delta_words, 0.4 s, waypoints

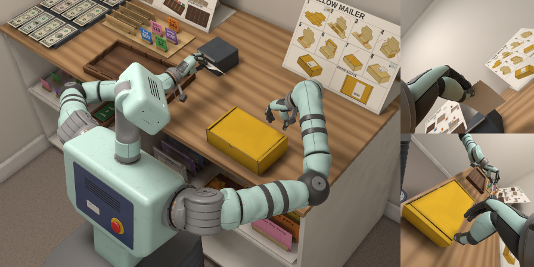R 143 1293 1254, 0 100 0, -72 0 70, 41, tips 13 13 104, 18 66 105, 4 66 105. L -86 1269 1536, 61 55 57, -40 84 -37, 0, tips 13 -36 103, 17 -44 105, 4 -46 104. Base. Camera 2230, -6 72 69, 100 8 0

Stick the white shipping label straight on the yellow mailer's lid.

R right 0 tipaway 0 open 1t500500501i500500500m500500500 L right 43 near 92 tipaway 1 ccw 1 tipright 1t501491497i500510496m500502499 B500500500
